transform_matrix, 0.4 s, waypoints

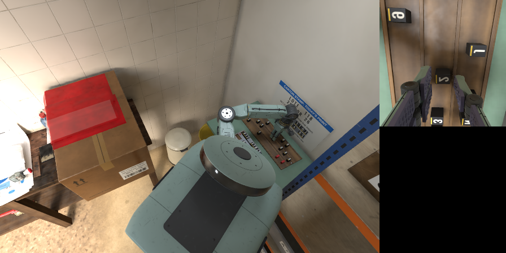R 733 -54 51, 0 0 -100, 92 -40 0, 30. Base. Camera -184 -56 1209, 45 35 -82, 62 -79 0
matrix: 0.400 0.917 -0.001 0.733 0.917 -0.400 0.001 -0.054 0.001 -0.002 -1.000 0.051; gripper: 0.030
base: 0.000 0.000 0.000

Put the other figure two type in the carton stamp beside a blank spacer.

matrix: 0.400 0.917 -0.001 0.733 0.917 -0.400 0.001 -0.054 0.000 -0.002 -1.000 0.036
